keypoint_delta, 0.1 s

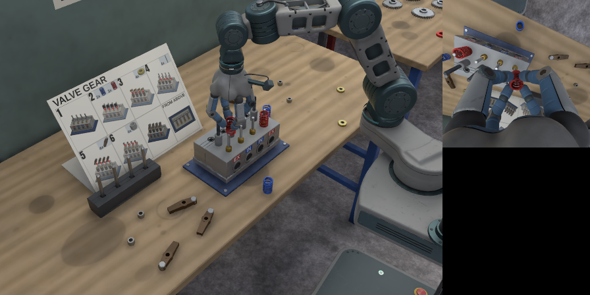R 21 779 986, 0 100 0, -93 0 -38, 24, tips 0 -20 156, 21 0 157, 0 23 157, -22 0 157. Base. Camera 996, -1 67 75, 100 1 0

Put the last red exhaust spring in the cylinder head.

R498506508486500495513500505t500507497i485500493m500485493r514500493 B500500500
